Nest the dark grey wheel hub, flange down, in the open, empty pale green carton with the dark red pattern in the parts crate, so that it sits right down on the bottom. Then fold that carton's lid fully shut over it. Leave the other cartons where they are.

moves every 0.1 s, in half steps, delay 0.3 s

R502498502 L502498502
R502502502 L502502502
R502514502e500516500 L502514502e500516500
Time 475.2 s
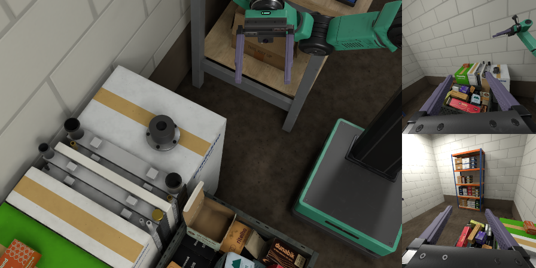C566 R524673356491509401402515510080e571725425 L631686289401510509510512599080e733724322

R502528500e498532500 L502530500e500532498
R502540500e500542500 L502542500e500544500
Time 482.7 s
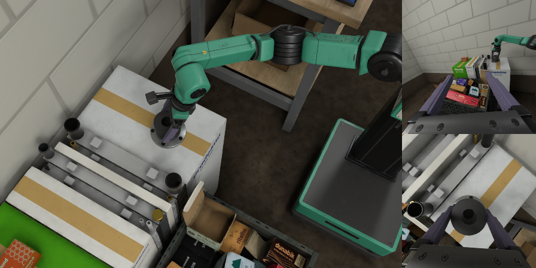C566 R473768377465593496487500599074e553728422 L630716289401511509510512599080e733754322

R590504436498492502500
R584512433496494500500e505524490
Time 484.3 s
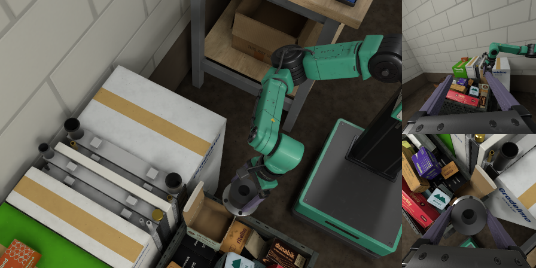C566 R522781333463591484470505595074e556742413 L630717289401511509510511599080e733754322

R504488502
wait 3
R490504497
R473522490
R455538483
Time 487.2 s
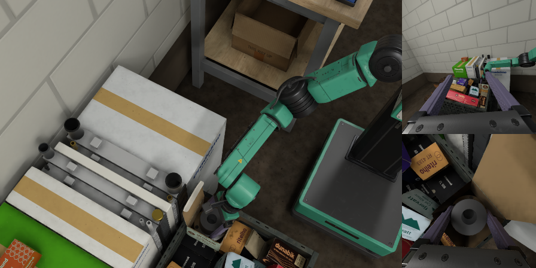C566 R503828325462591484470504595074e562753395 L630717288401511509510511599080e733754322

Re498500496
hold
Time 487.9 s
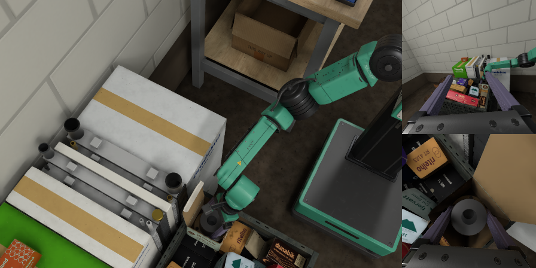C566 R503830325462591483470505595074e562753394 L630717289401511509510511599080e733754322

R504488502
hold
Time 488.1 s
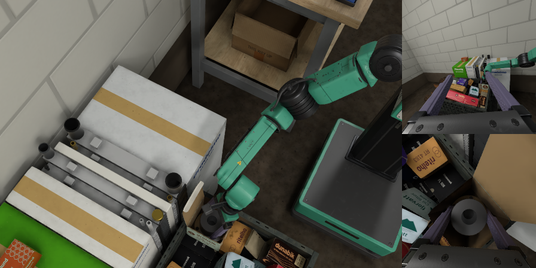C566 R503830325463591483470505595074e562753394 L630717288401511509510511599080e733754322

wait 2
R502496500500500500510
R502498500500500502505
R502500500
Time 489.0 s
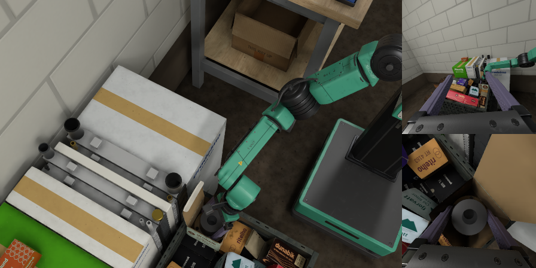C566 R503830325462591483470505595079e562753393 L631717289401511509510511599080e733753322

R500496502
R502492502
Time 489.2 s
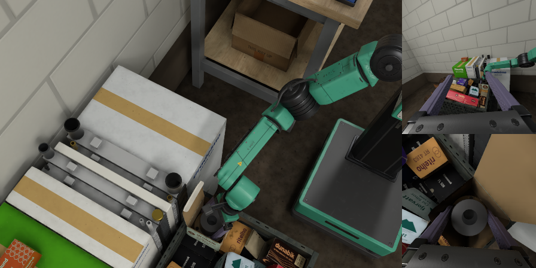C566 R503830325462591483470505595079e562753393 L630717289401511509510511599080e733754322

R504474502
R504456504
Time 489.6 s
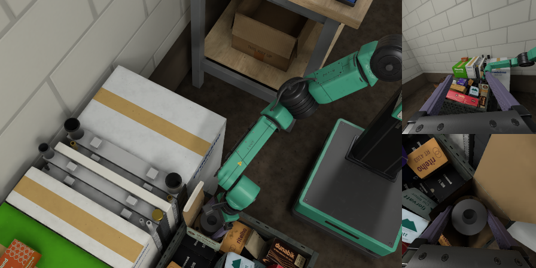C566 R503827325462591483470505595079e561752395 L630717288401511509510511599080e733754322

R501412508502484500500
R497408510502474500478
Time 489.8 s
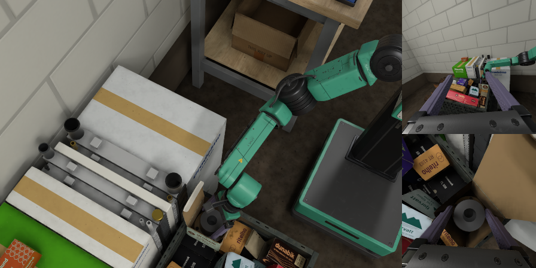C566 R503822325462591483469505595079e560750398 L631717289401511509510512599080e733754322

R497406512502468500500
R495404514502466500489
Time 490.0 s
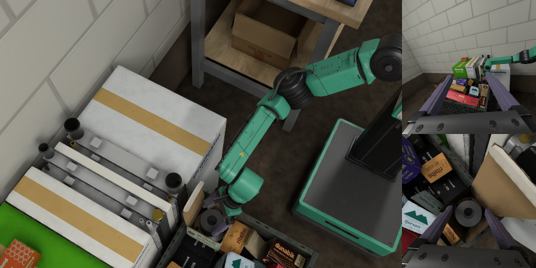C566 R503813326462591482465504593073e557747402 L631717289401510509510511599080e733754322

R491408513502466502500
R485420515502468502500
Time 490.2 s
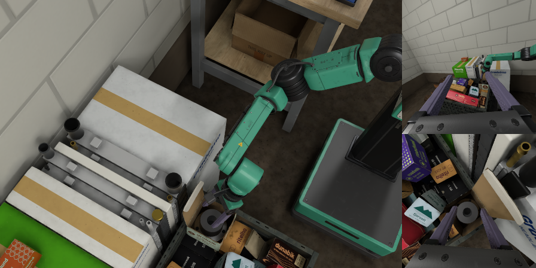C566 R503803327464591478454503589057e555743406 L631717289401510509510511599080e733754322

R471446522502470500500
R458472525502472500500
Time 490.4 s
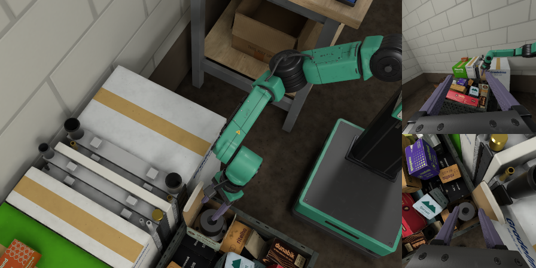C566 R502793328466591474443502582046e553738409 L631716289401510509510512599080e733754322

R456492523502480500500
R467502518502486500500
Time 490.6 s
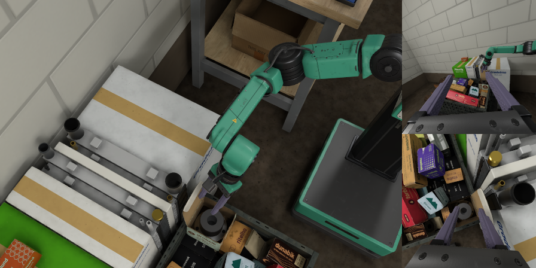C566 R499787331469591472434501575046e552735411 L631716289401510509510511599080e733754322

R483504509
R496500504500498502500
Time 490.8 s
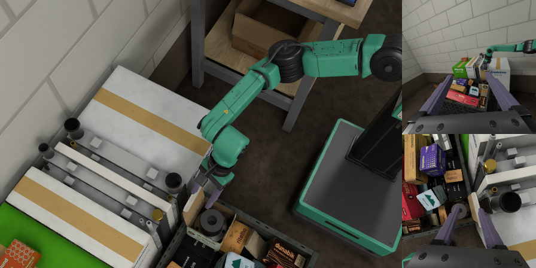C566 R493786334472591470428501569046e552734411 L630716289401511509510512599080e733754322

hold
hold
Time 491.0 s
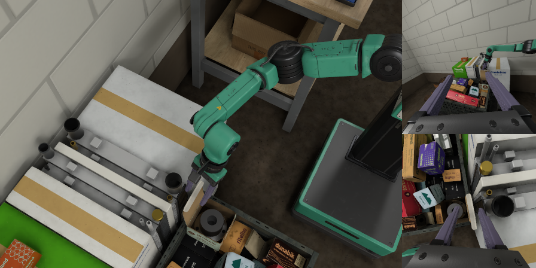C566 R492787334473591469426501567046e552735410 L630716289401511509510511599080e733754322

hold
hold
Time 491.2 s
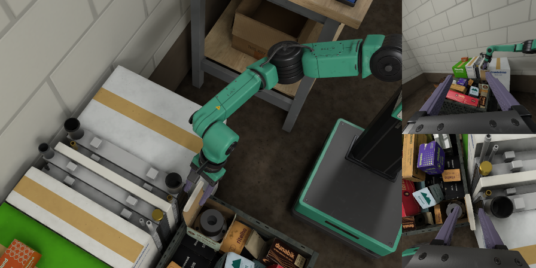C566 R492787334472591469426500567046e552734411 L630716289401511509510512599080e733754322

R502500500
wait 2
R500500500
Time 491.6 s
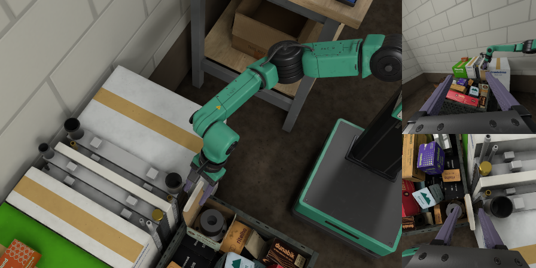C566 R492787334472591469426500567046e552735410 L630716289401511509510511599080e733754322

R500514500
R500528500
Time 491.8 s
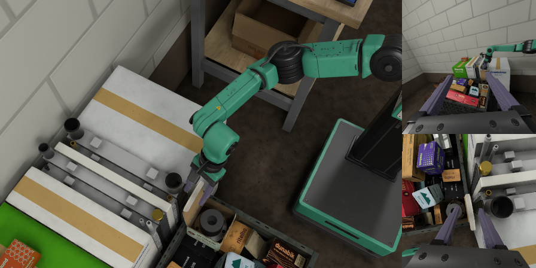C566 R492787334472591469426500567046e552735410 L630716289401511509510512599080e733754322

R502532498
R506528496
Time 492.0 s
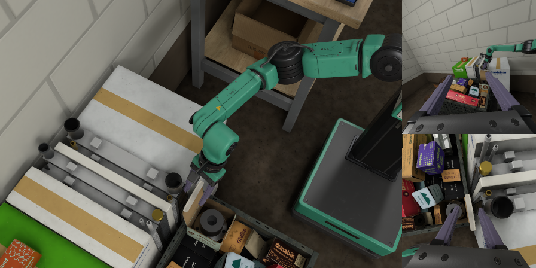C566 R492788334472591469426500567046e552735410 L631716289401511509510512599080e733754322

R521518489
R535506482
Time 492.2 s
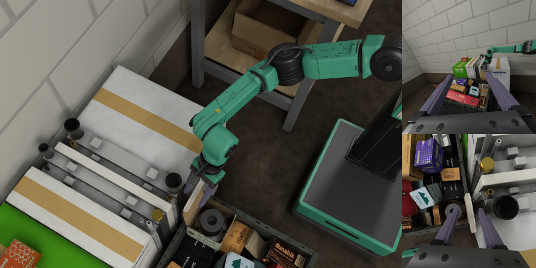C566 R492792334472591469426500567046e552736409 L630716289401511509510511599080e733754322

R548500477
R554504473
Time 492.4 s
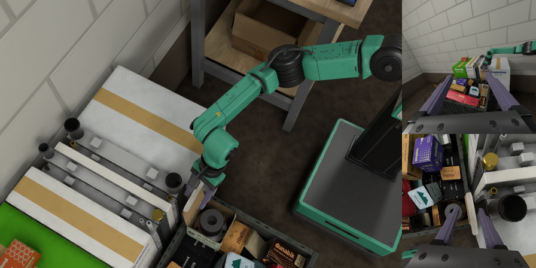C566 R494795332472591469426500567046e553737409 L630716289401511509510512599080e733754322

R560514470
R562526468
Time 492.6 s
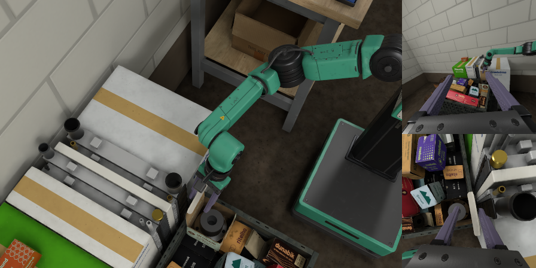C566 R498795330472591469426500567046e553738410 L630716289401511509510512599080e733754322

R558538468
R550548469
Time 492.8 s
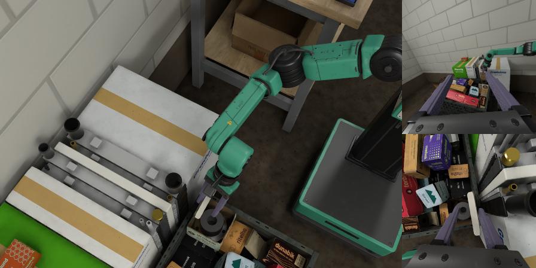C566 R506797326472591470426500568046e553739410 L631716289401511509510512599080e733754322

R540556475
R529558482
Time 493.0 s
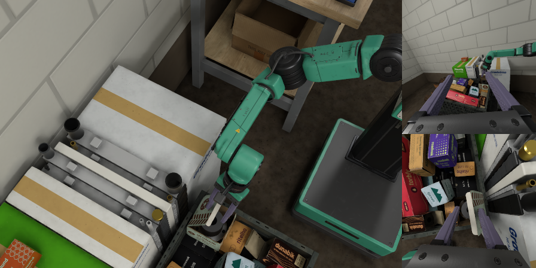C566 R510801323472591470426500568046e554741408 L631716289401511509510511599080e733754322

R519550487
R510536493
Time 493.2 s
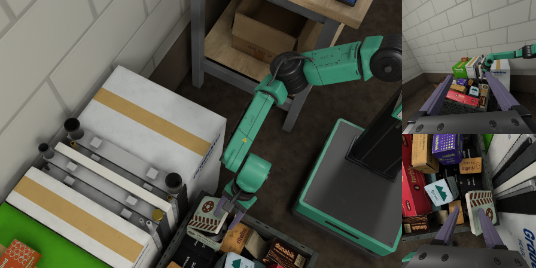C566 R515807320472591469426500568046e556744406 L631716289401511509510511599080e733754322

R506526496
R502518500
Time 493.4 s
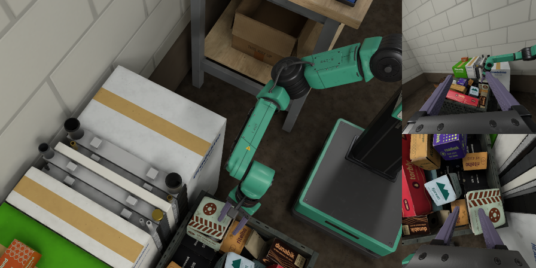C566 R517814318472591470426500567046e557746405 L631716289401511509510511599080e733754322

R502516500
R500514500
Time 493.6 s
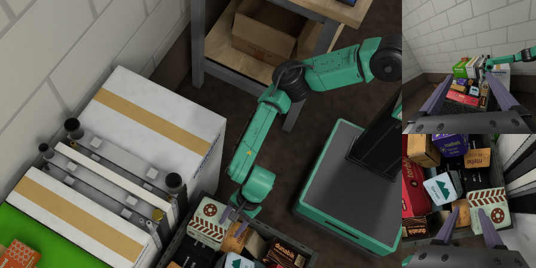C566 R518816318472591469426500567046e558748404 L631716289401511509510512599080e733754322

R500508500
hold
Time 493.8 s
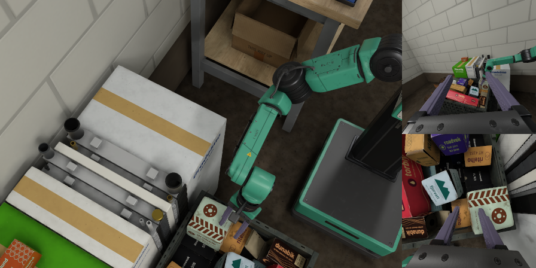C566 R518818318472591469426500567046e558748403 L631716289401511509510512599080e733754322

hold
R504476504e499498508
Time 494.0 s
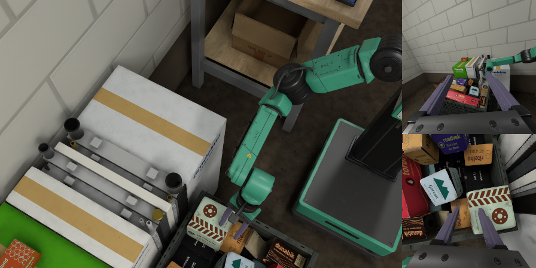C566 R517819318472591469426500567046e558749403 L631716289401510509510512599080e733754322

R507448508500500500512
R519424517
R530412530500500500527
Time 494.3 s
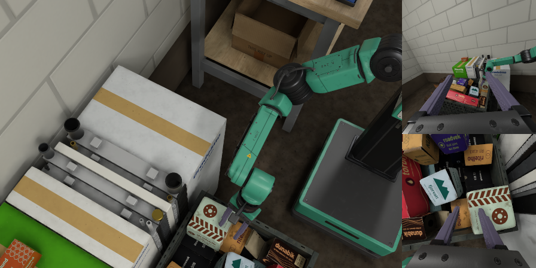C566 R518817318472591470426500567046e558749403 L630717288401511509510511599080e733754322

R538408537
R540414537500500498508
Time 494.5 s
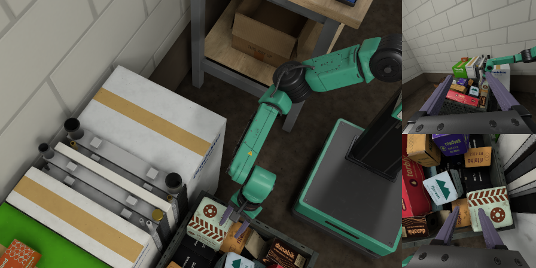C566 R519812319472591469426500567046e557746407 L630717288401511509510511599080e733754322

R534432530
R525450522
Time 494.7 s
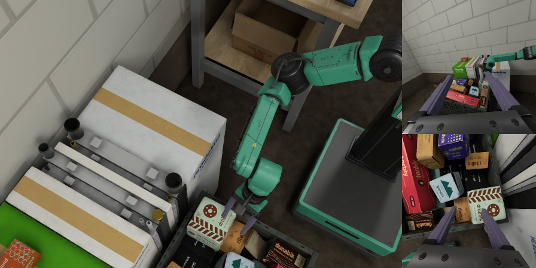C566 R523800323472591469426500567073e555740413 L631716289401510509510512599080e733754322

R513472511
hold
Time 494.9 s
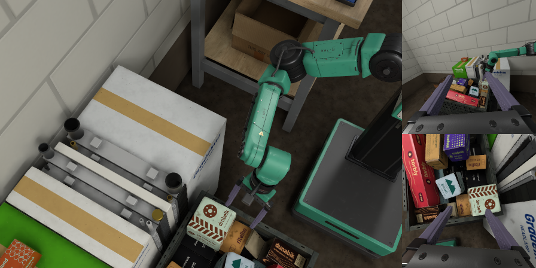C566 R527792327472591469426500567080e553735417 L631716289401510509510512599080e733754322

hold
hold
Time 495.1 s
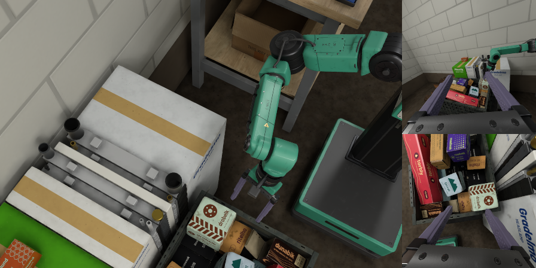C566 R529789328472591469426500567080e553732418 L631716289401510509510511599080e733754322

hold
hold
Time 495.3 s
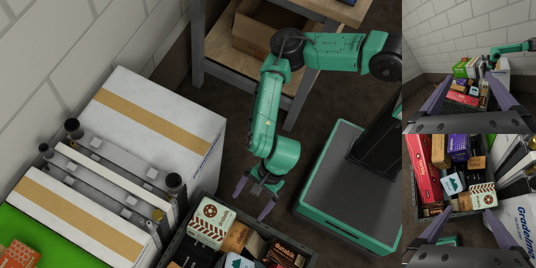C566 R529789328472591469426501567080e553732418 L631716288401511509510511599080e733754322

R500498502
hold
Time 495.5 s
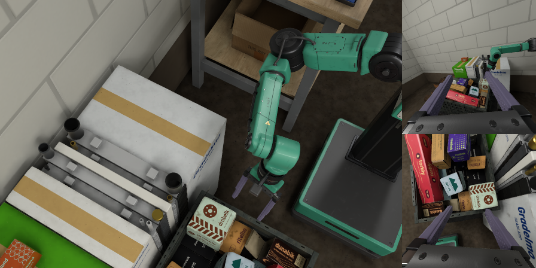C566 R529789328473591469426501567080e553732418 L630716289401511509510511599080e733754322

R500498502
R500498502
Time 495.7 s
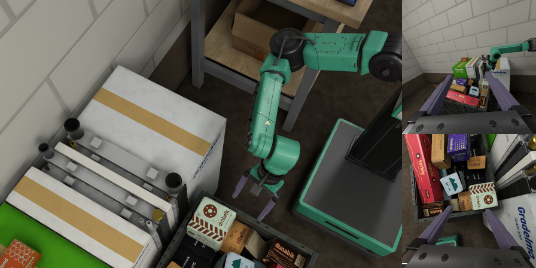C566 R529789328473591469426501567080e553732418 L631716289401511509510512599080e733754322

hold
hold
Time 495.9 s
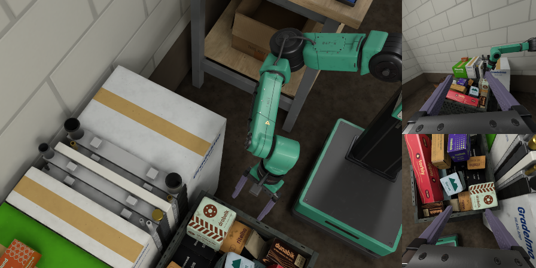C566 R528789328473591469426501567080e553732418 L631716289401511509510511599080e733754322

hold
hold
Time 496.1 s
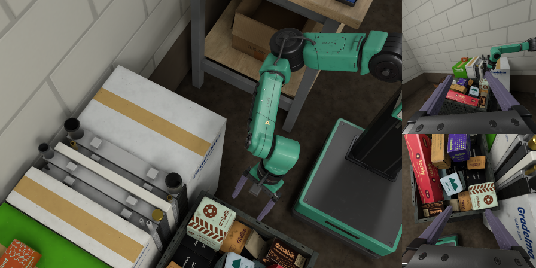C566 R528789328473591469426501567080e553732418 L631716289401511509510511599080e733754322

done
